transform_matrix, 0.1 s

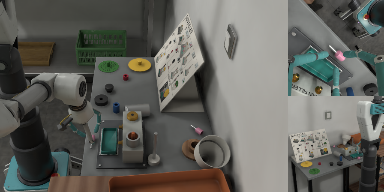R 301 -218 16, 11 24 -97, -27 94 20, 39, tips 0 -26 199, 22 13 200, -22 13 200. Camera 397 -1047 897, 9 76 -64, 100 -9 3
matrix: -0.955 -0.274 0.112 0.301 -0.242 0.941 0.236 -0.218 -0.170 0.198 -0.965 0.016; gripper: 0.039; thumb: 0.000 -0.026 0.199; index: 0.022 0.013 0.200; middle: -0.022 0.013 0.200

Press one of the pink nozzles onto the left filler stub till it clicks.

matrix: -0.955 -0.274 0.112 0.304 -0.242 0.941 0.236 -0.214 -0.170 0.198 -0.965 -0.004; gripper: 0.037; thumb: 0.000 -0.024 0.199; middle: -0.021 0.012 0.200
